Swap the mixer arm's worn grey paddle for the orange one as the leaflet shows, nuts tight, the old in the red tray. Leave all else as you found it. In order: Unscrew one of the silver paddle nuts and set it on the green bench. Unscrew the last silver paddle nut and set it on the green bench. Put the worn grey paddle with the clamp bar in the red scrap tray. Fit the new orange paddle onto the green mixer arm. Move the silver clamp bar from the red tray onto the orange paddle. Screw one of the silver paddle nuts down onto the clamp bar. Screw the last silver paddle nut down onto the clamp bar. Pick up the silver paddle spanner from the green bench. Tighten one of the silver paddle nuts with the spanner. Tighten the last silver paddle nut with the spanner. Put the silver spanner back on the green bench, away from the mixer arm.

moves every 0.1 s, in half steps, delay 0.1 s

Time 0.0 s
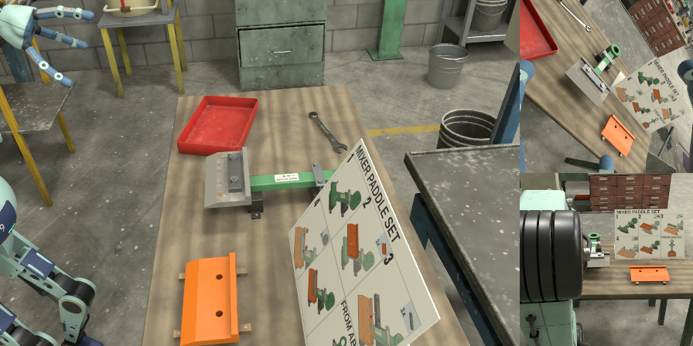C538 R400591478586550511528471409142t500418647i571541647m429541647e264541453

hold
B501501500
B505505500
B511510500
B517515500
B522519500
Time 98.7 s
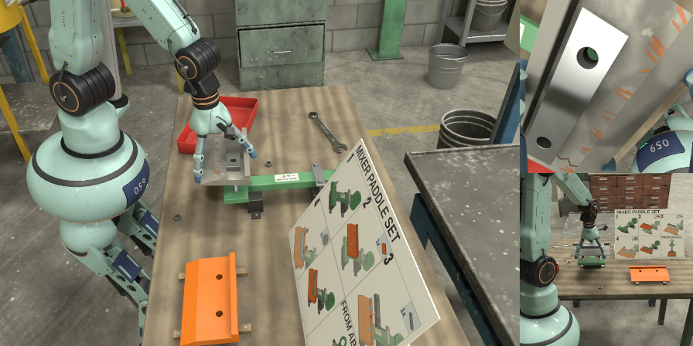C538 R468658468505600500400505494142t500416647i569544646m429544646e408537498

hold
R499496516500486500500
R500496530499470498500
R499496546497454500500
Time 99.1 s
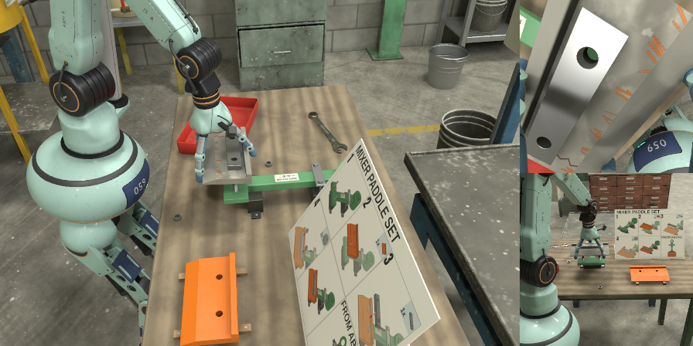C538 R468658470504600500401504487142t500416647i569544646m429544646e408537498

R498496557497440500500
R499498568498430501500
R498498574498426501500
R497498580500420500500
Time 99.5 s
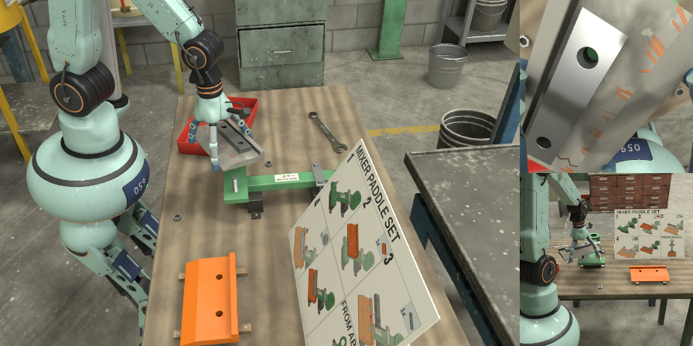C538 R468659483503600500418502443142t500416647i569544646m429544646e406537501

R496496578500420500500
R496498578501420502500
R498498577503422500500
R498498577504422502500
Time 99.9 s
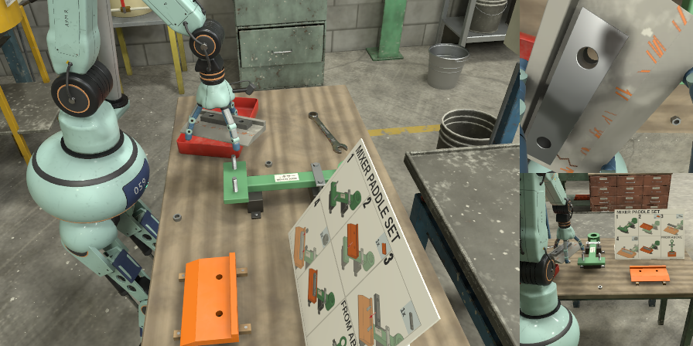C538 R467659502501600499471500404142t500416647i569544646m429544646e405536504

R499496578504420502500
R497498580504420502500
R497498580504420502500
R497498580504420502500
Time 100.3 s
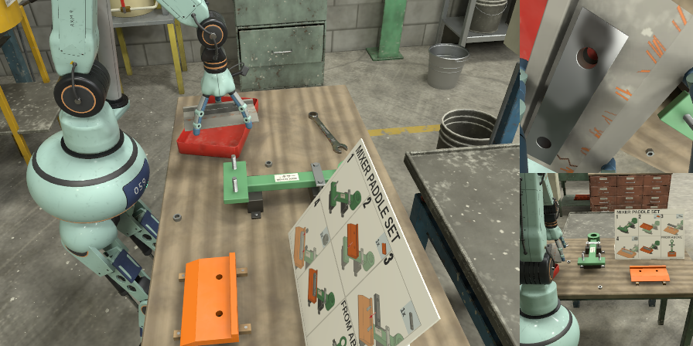C538 R467660516499600499523500403142t500416647i569544646m429544646e406536505

R499498578505420504500
R498498577505420504500
R498500577505422504500
R497506572506426505500
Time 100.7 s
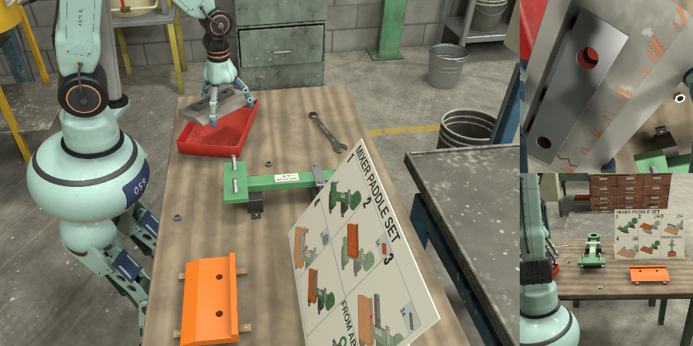C538 R466660535497600499580502440142t500416647i569544646m429544646e411538510

R498514564506436505500
R499530548505452504500
R500548533504468502500
R499558516504484502500
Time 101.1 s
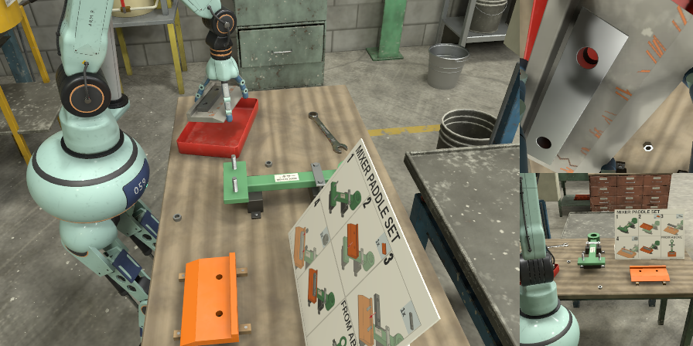C538 R466668546495600500596505474142t500416647i569544646m429544646e420541516

R499560506503492500500
R500560500
R499558498
R499554498
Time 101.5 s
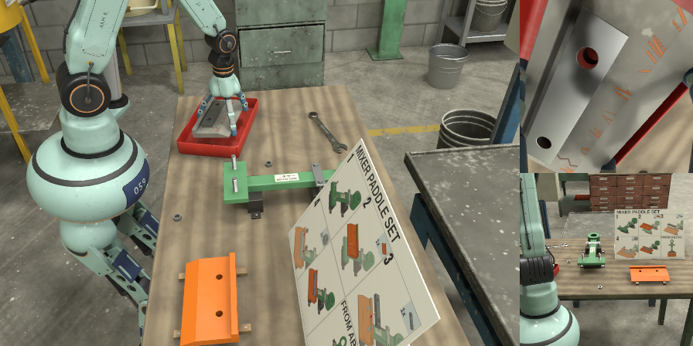C538 R466680547495600500597505478142t500416647i569544646m429544646e427545520

R499544498
R499524498
R500504500
hold
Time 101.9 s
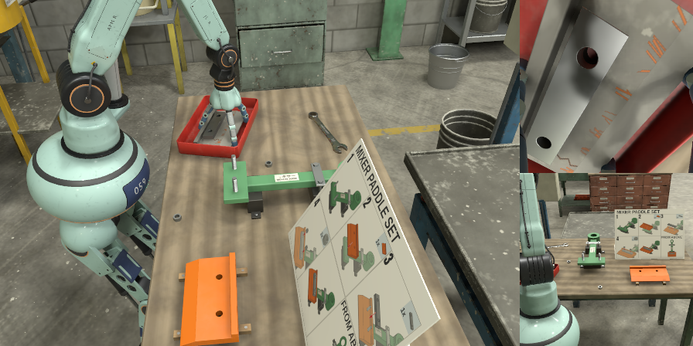C538 R466689547495600501597505478142t500415647i569544646m429544646e435550523

hold
R499496498500500503500
R499500498
R500504500
R500506500
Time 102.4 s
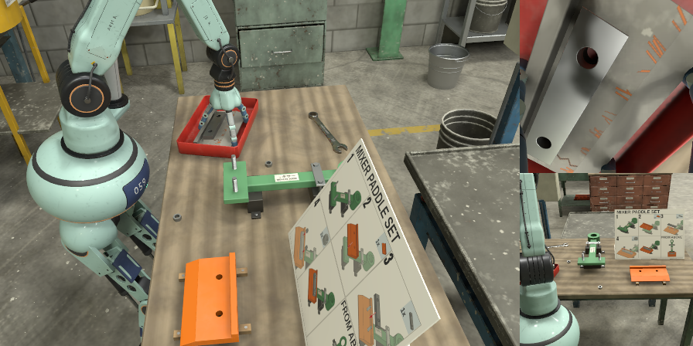C538 R466689547495600500597505478142t500415647i569544646m429544646e435550523

R500508500
R500508500i500496501m501496501
R500494500i501493501m499494500
R500494500i501489501m497492499
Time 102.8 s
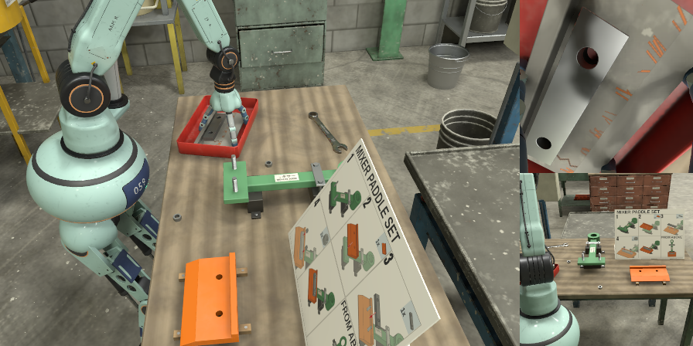C538 R466690547495600501597505478142t500416647i569544646m429545646e436551524

Rt500524506i500482502m495486499
Rt500525506i497481503m498484501
Rt500526507i494479505m504481504
Ri491477506m508478506
